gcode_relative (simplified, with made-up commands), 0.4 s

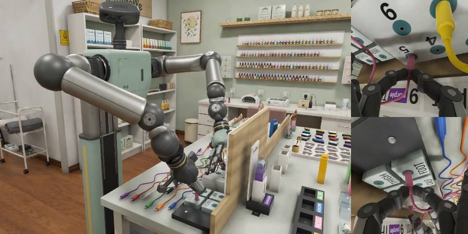R 605 -247 919, 15 56 -81, -94 34 7, 0, tips 0 -8 143, 23 86 142, 0 10 147, -23 86 142. L 662 -91 943, 43 -41 -80, 61 79 -8, 1, tips 0 10 144, 23 -86 141, 0 -8 146, -23 -87 141. Base. Camera 915 -890 1323, -51 83 -23, 85 53 1

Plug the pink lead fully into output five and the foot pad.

T1 G91 G1 X0.8 Y-9.5 Z17.2 A0.0 B0.0 C0.0 S21.7
T1 M100 (thumb) 0.0 -22.4 6.3
T1 M100 (index) 0.0 11.0 -8.1
T1 M100 (middle) 0.0 28.7 10.4
T1 M100 (ring) 0.0 6.4 -5.4
T2 G91 G1 X-7.9 Y10.6 Z20.6 A0.0 B0.0 C0.0 S21.8
T2 M100 (thumb) 0.0 21.2 5.9
T2 M100 (index) 0.0 -12.1 -9.6
T2 M100 (middle) 0.0 -29.8 9.4
T2 M100 (ring) 0.0 -10.5 -8.5
